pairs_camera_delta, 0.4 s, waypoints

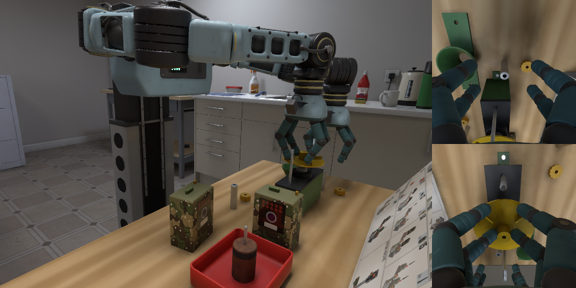R 193 22 581, -2 97 25, -78 -18 60, 30, tips 19 -23 131, 19 23 131, -19 16 130, -19 -16 130. L 309 26 707, -2 97 25, 78 17 -60, 64, tips 18 40 131, 19 -40 131, -19 -40 131, -19 40 131. Base. Camera 298, 2 -97 -25

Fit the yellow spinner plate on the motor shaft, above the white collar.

R: position x=+0 y=+7 z=+1 rotation rx=-0.3 ry=+0.0 rz=-0.1 grip=-1 index index_x=+0 index_y=+0 index_z=+0 middle middle_x=+0 middle_y=-7 middle_z=-3 ring ring_x=+0 ring_y=+7 ring_z=-3 | L: rotation rx=+0.2 ry=-0.1 rz=+0.2 grip=+1 thumb thumb_x=+0 thumb_y=+1 thumb_z=+0 index index_x=+0 index_y=+0 index_z=+0 middle middle_x=+0 middle_y=+0 middle_z=+0 ring ring_x=+0 ring_y=+1 ring_z=+0 | base forward=+0 left=+0 turn_left=+0.0
